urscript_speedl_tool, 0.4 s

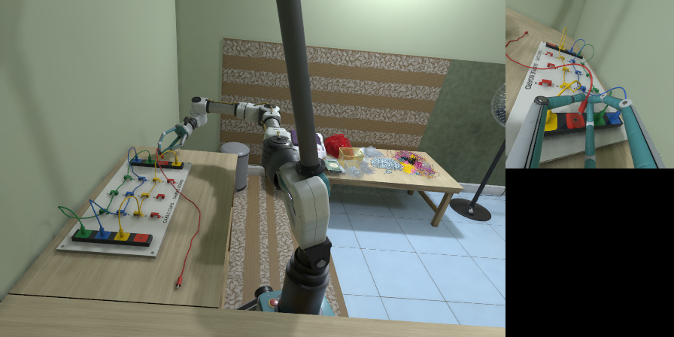R -359 644 1226, -46 30 -83, -87 5 50, 4, tips 0 -16 199, 2 0 199, -5 4 199. Base. Camera 732, 4 49 87, 100 -8 0

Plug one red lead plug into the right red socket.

speedl(in_tool([-0.002, 0.000, -0.001, 0.00, 0.00, 0.00]), a=5)
rq_move(253)
set_thumb([0.000, 0.000, 0.000])
set_index([0.000, 0.000, 0.000])
set_middle([0.000, 0.000, 0.000])
set_base([0.000, 0.000, 0.000])
